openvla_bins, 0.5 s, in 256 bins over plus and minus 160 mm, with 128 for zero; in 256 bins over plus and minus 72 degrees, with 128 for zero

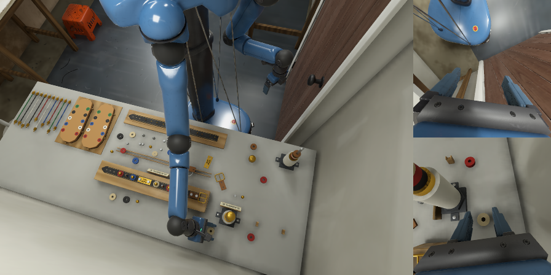R 21 420 1028, 59 40 70, -22 92 -33, 45. L 354 -274 1238, 4 35 94, 80 -57 18, 94. Base. Camera 1953, -4 -35 -94

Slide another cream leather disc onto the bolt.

130 133 144 129 128 128 122 128 128 128 128 128 128 255 128 128 128
